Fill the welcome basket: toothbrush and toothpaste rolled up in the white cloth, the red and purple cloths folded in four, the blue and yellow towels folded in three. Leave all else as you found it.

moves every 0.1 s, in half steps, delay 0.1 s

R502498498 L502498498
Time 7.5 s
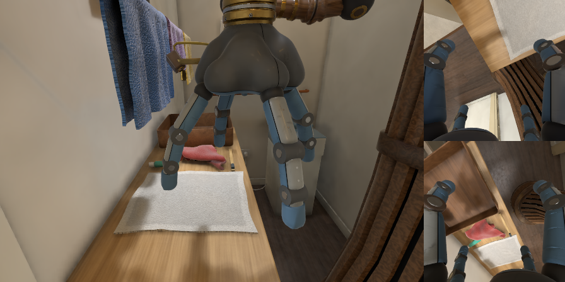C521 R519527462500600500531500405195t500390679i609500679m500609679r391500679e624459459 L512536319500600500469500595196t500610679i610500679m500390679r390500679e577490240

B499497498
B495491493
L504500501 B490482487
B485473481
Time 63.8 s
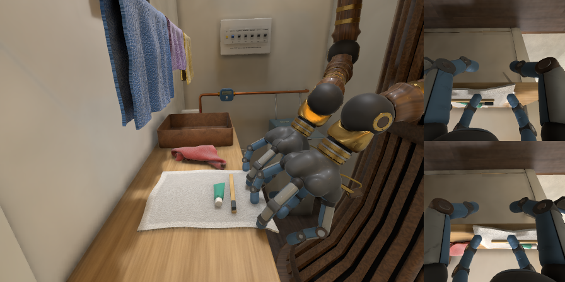C521 R534586387445584501440461430092t500444679i555500679m501556678r444500679e628500471 L534586347445583500558539428092t500555679i555500679m500444679r444500679e669487354

R504504501
Rt500502500i498500500m501498501r503498500 Lt500499500i499500500m501502500r503502500
R502502500500500500500i496500499m500497500r504499499 L502502502502500500500t500498499i497500499m500503499r503501499
R502500500499498504500t500501500i498500500m500499500r502500500 L500500502502500502500t500499500i499500500m500501500r501500500
R500500500501498506500t500501499i498500499m499498499r503500499 L498498502501500506500i499500500
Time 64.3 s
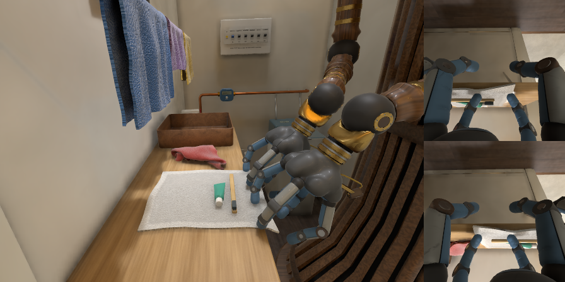C521 R534586387444583501441460430090t500446679i553500679m501555679r446500679e628500472 L534586348444583501558540429090t500554678i554500679m500445678r445500679e669487354

R498498502500500508500t500505499i494500499m499493499r507500499 L496496501500500508500t500497499i495500499m500505499r506500499
R494498501500500510500t500503500i497500500m500497500r504500500 L492496500500500510500t500497500i497500500m500503500r503500500
R490500500500500510500t500501500i498500500r502500500 L489498502500500510500t500496500i496500500m500504500r505500500
R486500499500500510500t500499501i501500501 L485502501500500510500t500497501i497500501m500503501
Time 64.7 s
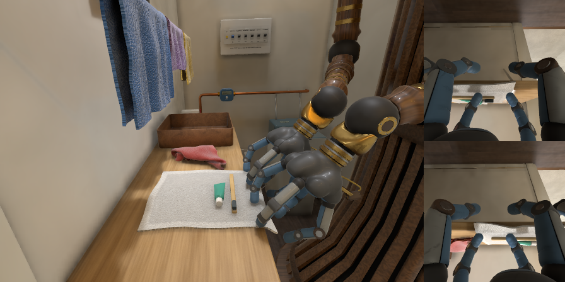C521 R533585387439579501443457430082t500449678i549500678m500551678r450500679e628500472 L532585348439579501555544429084t500552678i551500678m500448678r449500678e670487353

R484502501500500512500t500500501i499500500m500499500r501500500 L484502501500500512500t500496500i497500500m500504500r504500500
R483504503500500512500t500504500i494500499m500494499r506500499 L484502501500500512500i497500500m500504500r503500500
R484502501500500510500t500503500i497500500m500497500r503500500 L484502501500500510500t500498499i496500499m500503499r503500499
R487502502500500508500t500506499i497500500m500496500r503500500 L485502501500500508500t500500501i499500500m500500501r500500501
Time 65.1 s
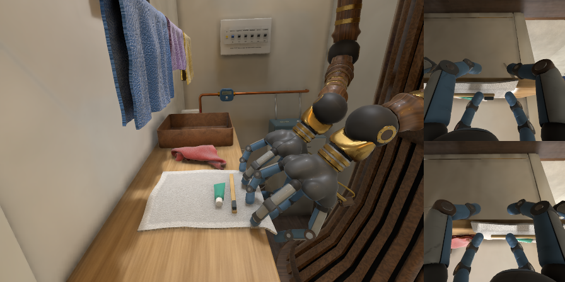C521 R529586388432574501447452430078t500451679i547500678m500549678r453500678e627500471 L528586348433574501551548429076t500548679i547500679m500452678r453500678e669488352

R490500500499500506500t500502499m500499500 L490502500499500506500t500501500m500500501r500500501
Rt500505499i494500499m500494499r506500499 Lt500497499i496500499m500505499r504500499
Rt500501500i499500500m500498500r501500500 Lt500497500i498500500m500503500r502500500
Rt500501500i497500499m500497499r503500499 Lt500498500i497500500m500504499r504500499
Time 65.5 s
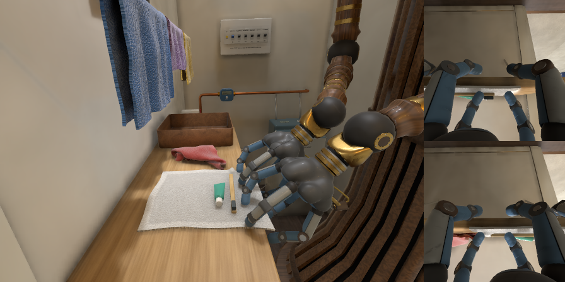C521 R527586387430571501449450430070t500456678i543500678m500545678r456500678e627500471 L526586348430571501550549429073t500546678i545500678m500454679r455500678e668488352

Rt500499501i501500501m500501501r499500501 Lt500501501i501500501m500500501r499500501
L502498500t500500501m499500500r499500500
Rt500503499i496500499m500496499r504500499 Lt500497499i496500499m500505499r504500499
Rt500503500i498500500m500497500r502500500 Lt500497500i497500500m500504500r503500500
Rt500502499i497500499m500497499r504500499 Lt500497499i497500499m500504499r503500499
Rt500499501i501500501m500501501r499500501 Lt500501500i501500500m500501500r499500500
Rt500501500i499500500m500499500r501500500 Lt500499500i499500500m500503499r502500500
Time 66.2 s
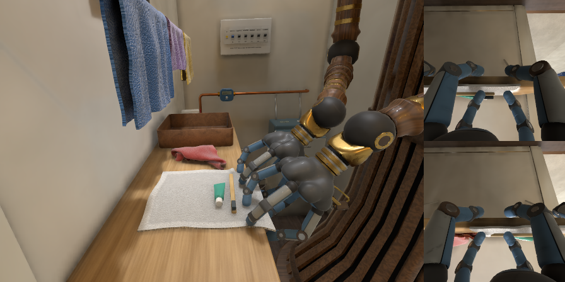C521 R527586387430571501449450430066t500458678i541500678m500544679r457501679e627500471 L526586348430571501550550429066t500542678i541500678m500457679r457500678e668488352

Rt500504499i495500498m500494498r506500498 Lt500496499i494500499m500507498r506500499
R502498502t500502500i498500500m500497500r503499500 Lt500498500i498500500m500503500r502500500
Ri499500500m500498500r502499500 L504498501m500502500
R504498501t500498501i503500502m500501501r499499501 L504496501t500497500i496500499m500506499r505500499
R506496501t500504501i497500501m500496501r504499501 L504496501t500498501i499500501m500503500r502500501
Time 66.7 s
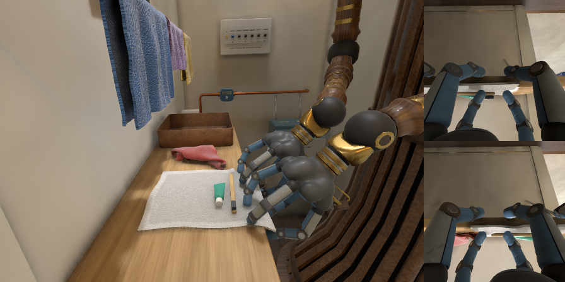C521 R527585388430571501449450430063t500459679i540500678m500542679r460501679e627500471 L527585348430571501550549429061t500540678i538500678m500459679r460500678e668488352

R506496501t500504500m500495500 L504496501t500497501i497500501m500505500r503500501
R504494501t500505500i495500500m500493500r506500500 L506496501t500496500i498500501m500504500r503500500
R504494501t500505500i494500500m500493500r507500500 L506496501t500495500i496500500m500505500r505501500
R504496501t500505500i495500500m500494500r507500500 L504496501t500495500i495500500m500505500r505501500
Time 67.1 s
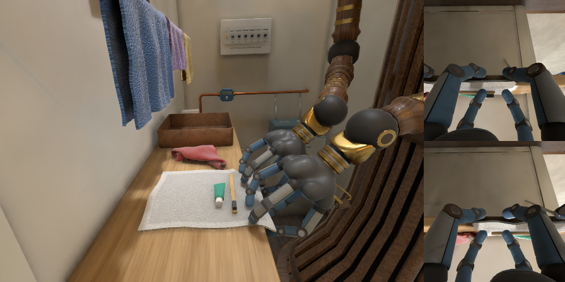C521 R528584388430571501449450430050t500466679i534500679m500535680r466500680e628500471 L527585348430571501550549429050t500534679i534500679m500465679r464500679e669487352

R504496501t500505500i494500500m500494500r507500500 L504496501t500495500i495500500m500505500r505500500
R504496501t500505500i494500500m500493499r506500499 L504496501t500495500i495500500m500505500r505500500
R504498501t500505500i494500500m500493499r506500499 L504494501t500495500i495500500m500506500r505500500
R504498501t500501500i497500499m500497499 L504494501t500495500i495500500m500506500r505500500
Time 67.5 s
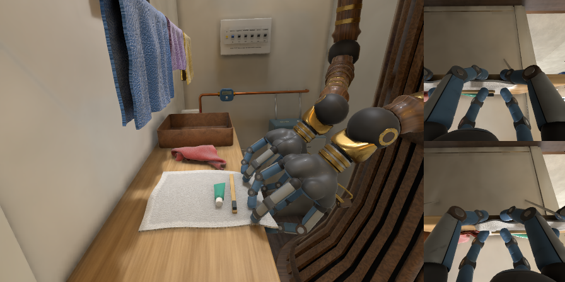C521 R529584388430571501449450430038t500471679i528500679m500529679r471500679e628500472 L528584348430571501550549429040t500529679i529500679m500469679r469500679e670487352

R504496501t500504498i493500497m500493497r509500497 L504496501t500495500i495500500m500506500r506500500
R504496501t500501500i499500500m500499500r502499500 L504496501t500496500i495500500m500506500r506500500
R504496501t500504501i497500501m500496501r504499500 L504496501t500496500i495500500m500506499r506500499
R504496501t500503501i497500501r504499501 L504498501t500498499i497500499m500504498r504500498
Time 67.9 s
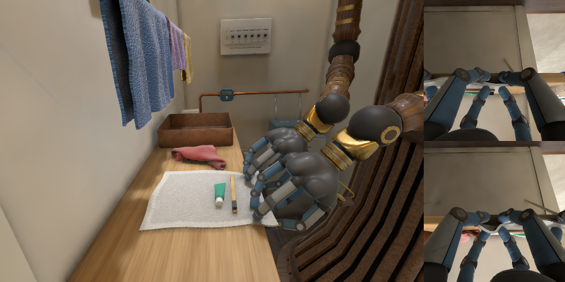C521 R529583388430571501449450430033t500474679i525500679m500526679r476500679e629500472 L529583348430571501550549429028t500523679i524500679m500476680r475500679e671487352

R504496501t500505500i495500500m500495500r505500500 L504498501t500495497i493500496m500508496r508500496
Rt500502499i499500499m500498499r502500499 L504496501t500492496i489500494m500512494r511500494
R502498500t500504498i495500498m500493497r506500497 Li490500495m500511495r510500495
Rt500507497i490500496m500489495r510500495
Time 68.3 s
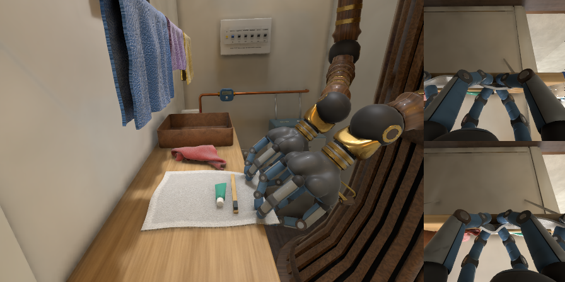C521 R530583388430571501449450430021t500479678i519500678m500520678r481500678e629500472 L529583348430571501550549429011t500516675i514501674m500485675r484500675e671486352

Rt500508496i488500494m500488494r512500494
Ri492500496 Li497499499
R502498500t500503499
hold
hold
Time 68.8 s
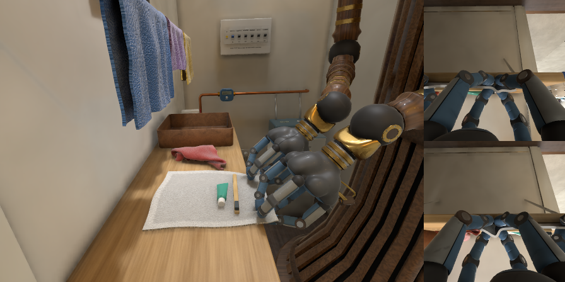C521 R530583387430571501449450430012t500484676i513499675m500516676r485500676e629500472 L529583348430571501550549429011t500515675i514501675m499485675r484500675e671486352

hold
Ri495501498
hold
Rm500493497
Rr507500497 L500500498
Rt500503499
Ri495501497
Rt500504498i494501497
Rm500492496r508500496
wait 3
R500496502 L500494500
R500490502500498498500 L498488500500500498500
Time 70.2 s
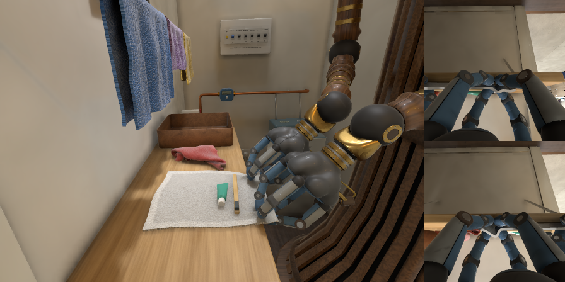C521 R530582387430571501449450430012t500484677i513499676m500516676r486500676e629500472 L529583348430571501550549429011t500515675i514501675m500485675r484500675e671486352

R498484502501498496500 L496482501501500494500
R494480501501500494500 L494480501501500494500
R489478502500500492500 L494478501500500492500
R489478502500500490500 L492478500500500492500
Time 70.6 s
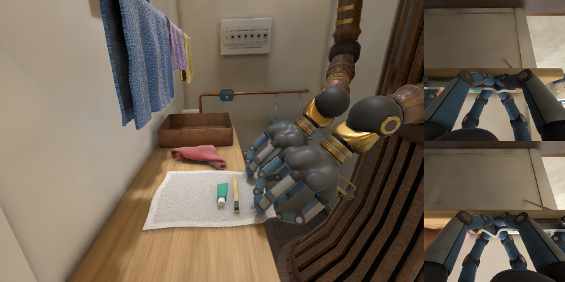C521 R528578388433575500447453430012t500484677i513499676m501516676r486500676e629500473 L528578348434575501552547429011t500515675i514501675m500485675r484500675e671487352

R492478500500500490500 L490478500500498492500
R490480500500500492500 L490480500500500490500i496499498
R487482502500500490500 L489480502500500488500
R485482501500500488500 L485482501500500488500
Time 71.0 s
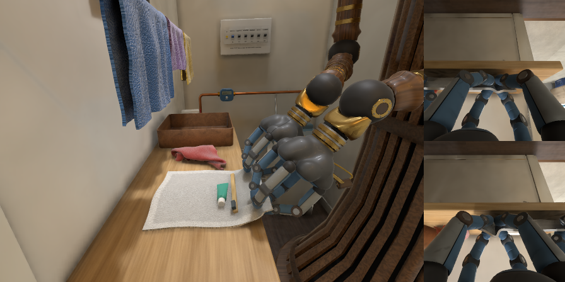C521 R526575388438579500444456430012t500484677i513499676m501516676r486500676e627500471 L526575348439579501555544429011t500515675i514501675m500485675r484500675e668488353

R481482502500502488500 L480482500498500487500
R479482502501500486500 L480482500499500485500
R478482500501500484500 L478482500501500484500
R475484501501500484500 L475484501501500484500
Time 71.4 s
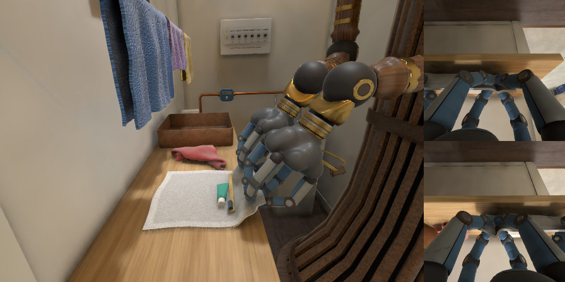C521 R522571388447585500440463429012t500484677i513499676m501516676r486500676e623501468 L522571348447585501560538429011t500515675i514501675m500485675r484500675e660492353

R473488501499500484500 L473488501499500484500
R475492501499500484500 L473492501499500484500
R475496501501500484500 L473496501499500484500
R475498503501500484500 L475496501499500484500
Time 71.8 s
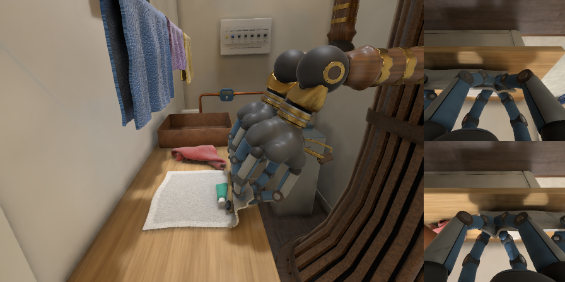C521 R516569388458591500436470429012t500484677i513499676m501516676r486500676e616501463 L516569348458591500564530429011t500515675i514501675m500485675r484500675e647496352

R473498503499500484500 L473498501501500484500
R473498501499500484500 L473498501501500484500t500498499r504500499
R473498501501502484500 L473500501499500484500
R473500501501502484500 L473500501499502484500
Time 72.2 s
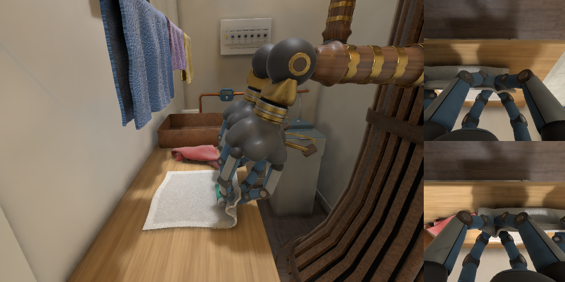C521 R511569388470595500432479430012t500484677i513499676m501516676r486500676e607500457 L510569348470595501567522429011t500515676i514501675m500485675r485500675e634499350

R475500501499500485500 L473500501501502484500m500505498r504500498
R477500503499500485500 L475500501501500486500
R477502503501500486500 L477500502499500485500
R477502502500500488500 L480502500498500487500
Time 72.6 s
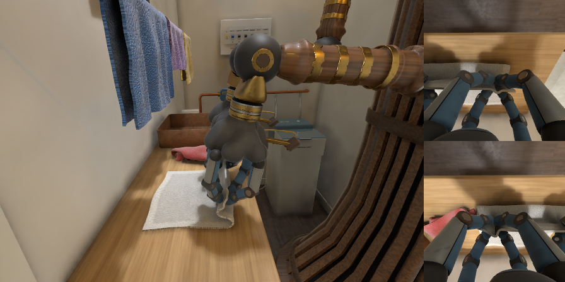C521 R504570388482598501430488430012t500484677i514499676m501515676r486500676e599498452 L504570348482598500569513429010t500516676i515501675m500486675r485500675e621501348

R479504502498500487500 L480506500500500488500r504500498
R479506502498500487500 L479506502500500488500
R479508502500500488500 L479506502500500488500
R483508503500500490500 L482506500500500490500
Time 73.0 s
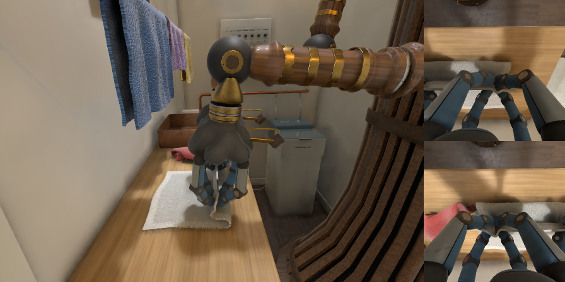C521 R499572388492600500429494430012t500484677i514499676m501515676r486500676e590496448 L499572348492600501570506429010t500516676i515501675m500486675r485500675e609501346

R487506502499500494500 L485506501500500492500
R494502501501500496500 L494504501
R498500502500500498500 L498500502500500498500
hold
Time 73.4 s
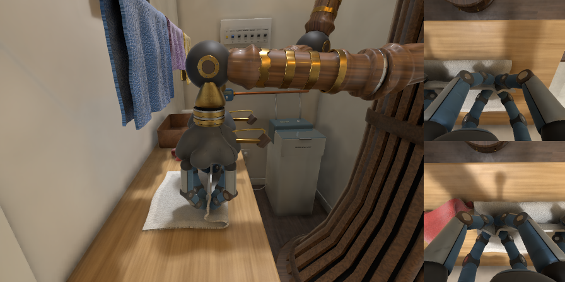C521 R497573387496600500429497430012t500484677i514498676m501515676r486500676e586495446 L497573348496600500570503429010t500516676i515501675m500486675r485500675e604500346

hold
hold
hold
R499502504500500502500 L500504502500500502500
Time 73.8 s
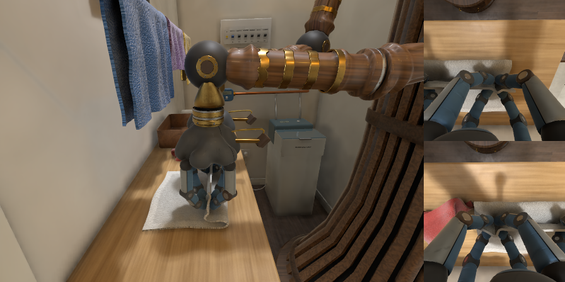C521 R497573388496600500429497430012t500484677i514498676m501515676r486500676e586495446 L497573348496600501570503429010t500516676i515501675m500486675r485500675e604500346

R497506504499500504500 L498508502499500506500
R495508503499500506500 L496508501498500508500
R493506503501500506500 L496504501498500508500
R495502503501500506500 L496502501498500508500
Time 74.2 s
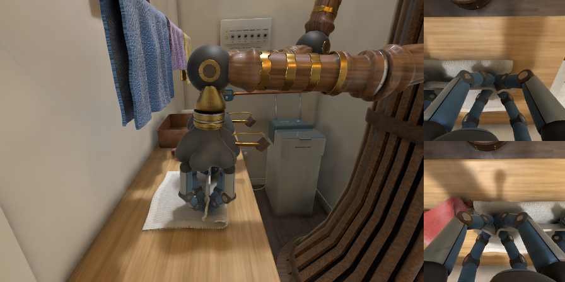C521 R496575388492600500429495430012t500484677i514499676m501515676r486500676e587495447 L495575348492600500570506429010t500516676i515501675m500486675r485500675e606500346

R495498503498500508500 L498498502499500506500
R497496504498500508500m499493497 L498496502501500506500
R497494504501500506500t500504498r507500497 L498494502501500506500
R498496502501500506500t500501499i498501498m499496498r503500498 L496494501499500506500t500500501i498499499m500501499r501500499
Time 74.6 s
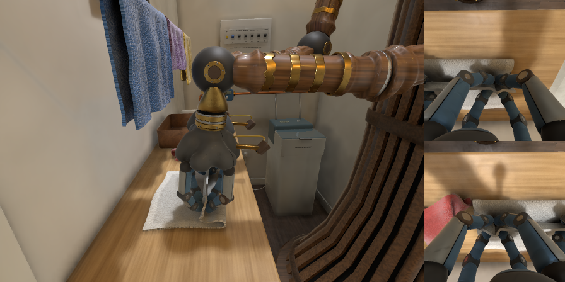C521 R494575388488599500429491430012t500484677i514499676m501515676r486500676e589496448 L494575348488599500570509429010t500516676i515501675m500486675r485500675e608501346

R498498502501500506500t500497501i504502501m499502501r497500501 L496496501499500506500t500505502i505499502m500494502r495500502
R495500503501500506500t500492502i511502503m499509502r490500502 L494500501501500506500t500509503i510499504m500490504r491500504
R491500502499500506500t500494502i509502503m499507502r492500502 L492500500500500508500i509499503
R490500500499500506500t500492501i510500502m500510502r490500502 L492502500498500508500t500507501i509499502m500491502r492500502
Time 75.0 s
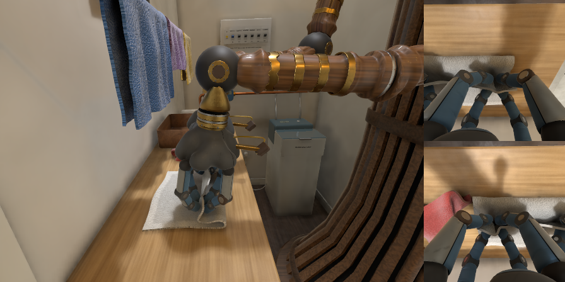C521 R493575388483599500430488430022t500478678i520500678m500520678r481500678e590496448 L492575348483599500569512429024t500522678i521501678m500479678r479500678e609501346

R489500502501500506500t500497500i504500500m500504501r496500501 L491502502499500506500t500503501i504499501m500496501r496500501
R489502502501500506500t500495500i506500500m500506500r494500500 L489502502501500506500t500505500i507499500m500495500r495500500
R489504502499500506500t500498500i502500500m500502500r497500500 L489502502501500506500t500502500i506500501r497500500
R494502501499500506500t500495500i505500500m500505500r494500500 L493502503499500506500t500505500i509500501m500495500r495500500
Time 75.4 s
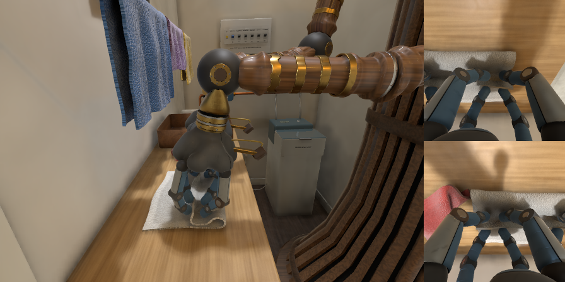C521 R490576388479598500430485430036t500472679i528500679m500528679r473500679e590496448 L489575348478598500568516429037t500529679i528500678m500472679r472500679e609501346

R498498502499500506500t500498500i503500500m500503500r497500500 L497500504499500506500t500502500i507500501m500497500r497500500
R500494502499500506500t500494500i506500500m500506500r494500500 L500496502t500505500i510500501m500495500r495500500
R502490502t500498500i503500500m500503500r497500500 L502490500501500504500t500502500i508500501m500497500r497500500
R502486500501500504500t500494500i506500500m500506500r494500500 L504486501t500506500i511499501m500494500r494500500
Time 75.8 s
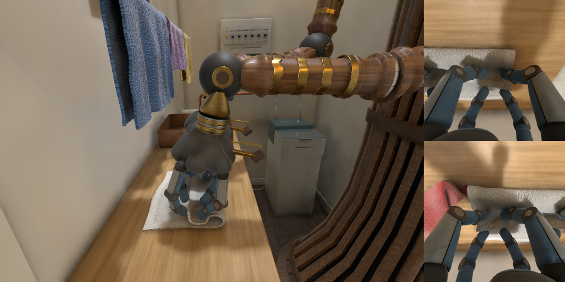C521 R489575388475597500431482430045t500467679i532500679m500532679r468500679e591496449 L488575348475597500568517429045t500533679i534500679m500468679r468500679e610501346

R504480501t500498500i503500500m500503500r497500500 L504482503499500504500t500503500i507499500m500497500r497500500
R504480501500500502500t500494500i506500500m500506500r494500500 L502480502t500506500i509499500m500494500r494500500
R504484503500500502500t500498500i503500500m500503500r497500500 L504482501499500504500t500503500i502500500m500497500r497500500
R507486504499500504500t500495500i506500500m500505500r495500500 L508486502t500505500m500495500r495500500
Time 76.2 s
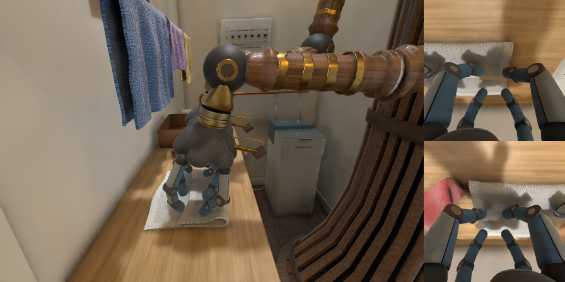C521 R489571388473596500431481430056t500462679i538500679m500538679r462500679e592497450 L489571348472596500567519429057t500539679i544499679m500462679r462500679e613501347

R512488500499500504500t500497500i503500500m500503500r497500500 L512488502499500504500i498501500
R516490499501500504500t500495500i505500500m500505500r495500500 L516490501499500504500t500504500i500501500m500495500r495500500
R522492500501500504500t500498500i502500500m500503500r497500500 L522490500501500504500
R526492501499500504500t500496500i504500500m500505500r495500500 L526492501501500504500t500504500i503500500m500496500r496500500
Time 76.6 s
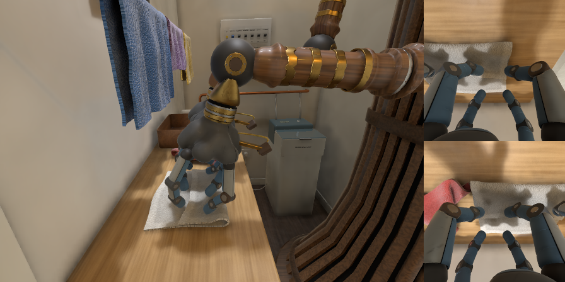C521 R491569388471596500432479430065t500458679i542500679m500542679r458500679e596498451 L491569348470595500567521429065t500543679i543500679m500458679r458500679e618501347

R528492502499500506500m500503500r497500500 L526492501499500506500t500502500i502500500
R528492504t500495500i505500500m500504500r496500500 L526494501t500504500i504500500m500496500r496500500
R526496503501500504500t500497500i503500500 L526494501499500504500t500502500i502500500
R520496502t500496500i504500500m500504500r496500500 L522496502t500504500i504500500m500496500r496500500
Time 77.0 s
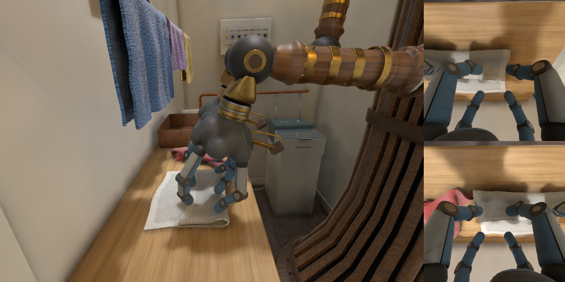C521 R497567388467594500433477430073t500453679i546500679m500546679r454500679e602499454 L497568348467594500566523428073t500547679i546500679m500454679r454500679e625501348

R516498501500500502500i503500500 L516496501502500502500
R508498500 L510498502
hold
hold
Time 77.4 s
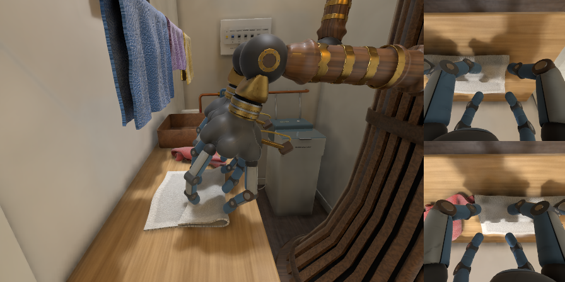C521 R500567388466594500433476430080t500450679i550500679m500549679r451500679e603500455 L499567348466594501566524429080t500550679i549500679m500451679r451500679e628500349

hold
R507504497501500494500t500499500i501500500m500501500r499500500 L505504503499500496500t500501500i501500500m500499500r499500500
R509510494500500488500t500498500i502500500m500502500r498500500 L509510504498500489500t500502500i502500500m500498500r498500500
R510516492499500485500 L509516504499500484500r498500500
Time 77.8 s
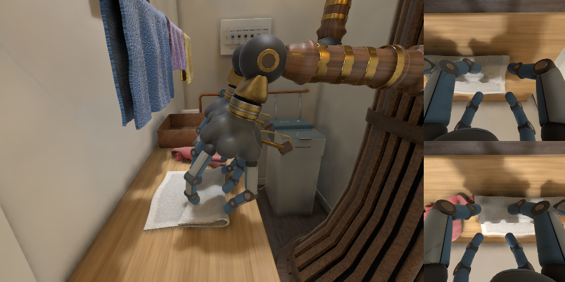C521 R501568387469595501432478430081t500450679i550500679m500550679r450500679e602499454 L500568348468595500566522429081t500550679i550500679m500450679r450500679e626500348

R510518492499500484500t500498500i502500500m500502500r498500500 L509520504500500482500t500502500i502500500m500498500r498500500
R509520494501502484500m500502500r498500500 L507518506499500484500m500498500r498500500
R505518495501502486500 L507518506501500486500
R504516499498500487500 L505516503500500490500
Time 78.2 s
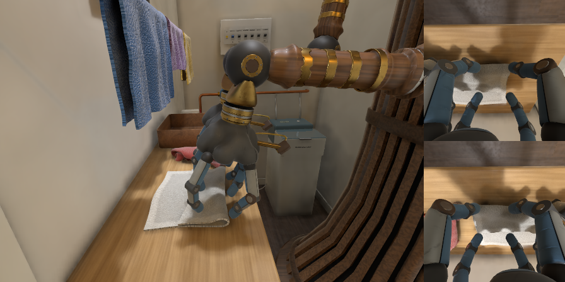C521 R503574385482598501429487430086t500447679i552500679m500553679r447500679e596498451 L502573349481598500569513428085t500552679i552500679m500448679r448500679e619501348

R502512502498500491500 L504514501500500492500
R502514502499500494500 L502514502500500492500
R500514502501500496500 L498514502499500494500
R500512502501500496500 L500514502501500496500
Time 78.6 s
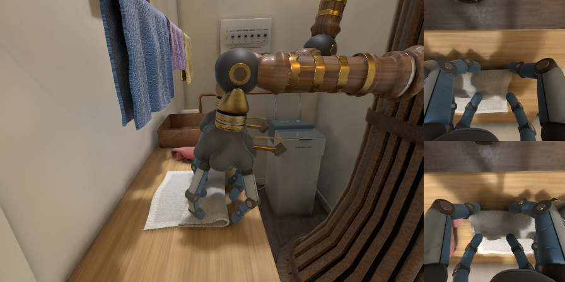C521 R503577385487599500429491430086t500447679i552500679m500553679r447500679e593497449 L502577349487599500569509429086t500552679i552500679m500447679r447500679e615501347

R500510502499500496500 L500510502501500496500
R500508502 L500506500
R502504502500500498500 L500502500
R502502502 L502502502
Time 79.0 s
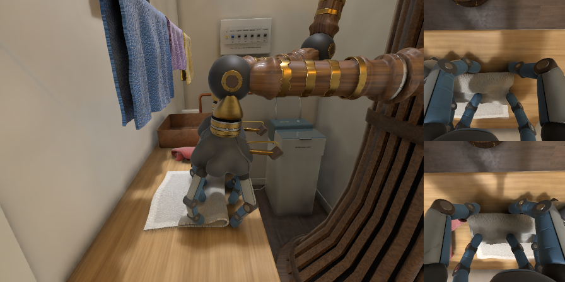C521 R502579385490599500429493430086t500447679i552500679m500553679r447500679e592497449 L502579349489599500570507429086t500552679i552500679m500447679r447500679e614501347

R502500500
hold
Rt500502500i498500500m500498500r502500500 Lt500498500i499499500m500502500r502500500
Rt500503499i495500499m500495499r505500499 Lt500496499i495499499m500505499r505500499
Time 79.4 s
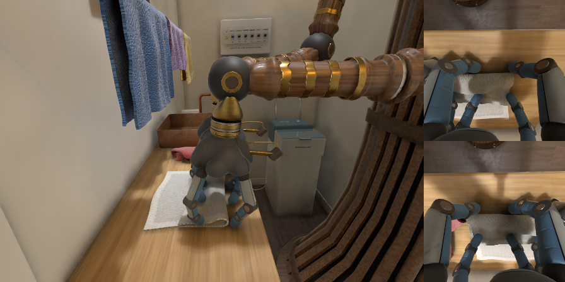C521 R502579385490599501429493430085t500448679i552500679m500553679r447500679e592496448 L502579349489599500570507429085t500552679i552501679m500448679r447500679e613501347

Rt500502500i498500500m500498500r502500500 Lt500494498i491499498m500509498r508500498
Rt500503499i497500499m500496499r504500499 Lt500499500i499500500m500501500r501500500
Rt500505499i494500498m500493498r507500498 Lt500499501i501500501m500501501r500500501
Rt500505499i493500498m500492498 Lt500499500i499500500m500502500r502500500
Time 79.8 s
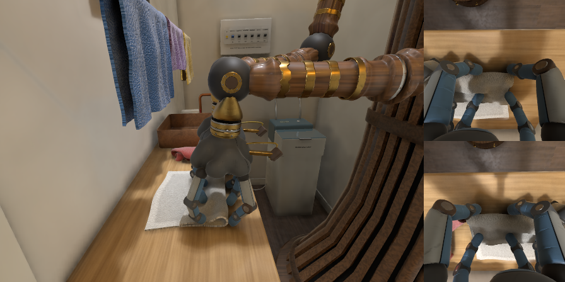C521 R502579385490599501429493430077t500452678i547500678m500548678r452500678e592496448 L502579349489599500570508429078t500549679i548500678m500452678r452500678e613501347

Rr505500499 Lt500495499i492500498m500508498r507500498
Rt500503500i496500500m500496500r504500500 Lr508500498
Rt500503500i497500500m500497500 Lt500496499i494500499
R502498502500500502500t500503500i497500500m500497500r503500500 Lt500497499i495500499m500505499r504500499
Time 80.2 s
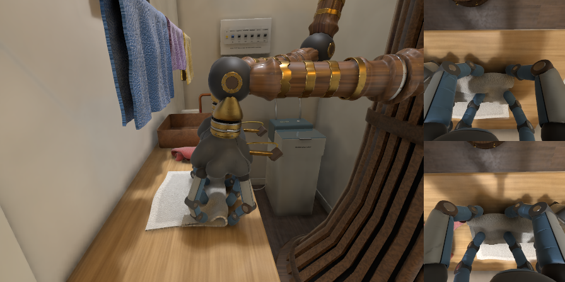C521 R502579385490599501429493430066t500456678i541500677m500542677r458500677e592496448 L502579349489599500570508429068t500544678i542500677m500457677r459500677e613501347

Rt500503500i497500500m500496500r503500500 Lr503500500
Ri497500500r503500500 Lt500498500m501505499
Rt500503500i497500500m500496500r503500500 Li496499499r502500500
Ri496500499m500497499r503500499 L502498500500500502500t500498500m501505499
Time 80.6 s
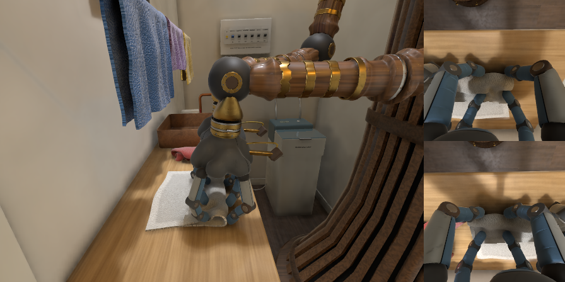C521 R502579385489599500429492430058t500460678i538500677m500538677r462500677e592497449 L502579349489599500570508429063t500541677i541501677m499459677r461500677e613501347

Rt500503499m500497499r503500499 Li495499499r502500500
R500498502500500502500i496500500m500497500r503500500 Lm501505499
Rt500502500m500497500 Lt500499500r502500500
Rr502500500 Li495498499m502505499
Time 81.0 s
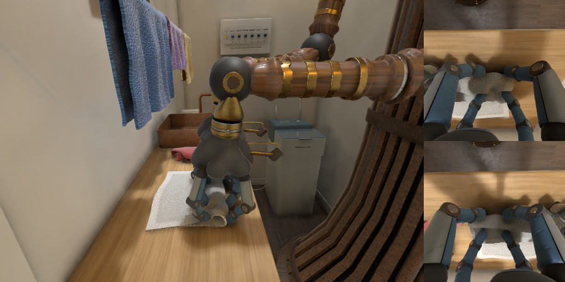C521 R502579385488599500429492430053t500463677i535500677m500535677r464500677e592497449 L502579349488599500570508429060t500540677i540502677m498460677r463500677e614501347

Rt500502500i497500499m500498499r502500499 Lt500499500
Rt500502500m500498500r503500500 Lt500499500m502505499r501500500
Rt500502500 L500498502500500502500i494498499
Rt500502500i497500500m500498500r502500500 Lt500499500r502500500
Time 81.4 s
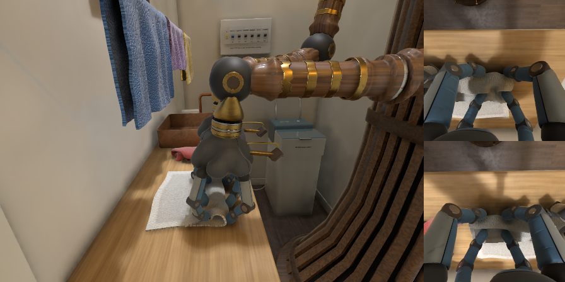C521 R502579385488599500429492430049t500465677i534500676m500534677r467500677e592497449 L501579349488599500570508429059t500539677i539502678m498460678r464500677e614501347

R504500501t500502500i497500500m500497500r502500500 Lt500499500m502505499
Rt500502500i497500500 L504498501t500498500i494498498m503506499
Rt500502500i497500500r502500500 Lr501500500
R502498502i497500499m500497499r502500499 Li494498498
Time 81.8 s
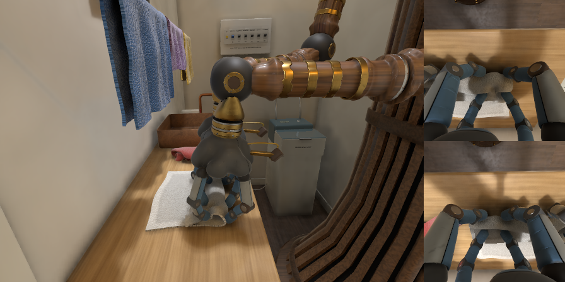C521 R502579385488599500429492430045t500467677i532500677m500532677r469500677e592497449 L502579349488599500569509429057t500537677i539502678m497461678r465500677e614501347

Rt500502499i497500499m500497499r502500499 Lt500499500i493498498m503507498r502500500
Rt500502500i497500499m500497499r502500500 Lt500499500
hold
Lt500499500i493498498m503507498
Rt500501500i497500500m500497500r502500500 Lt500499500i492498498r501500499
hold
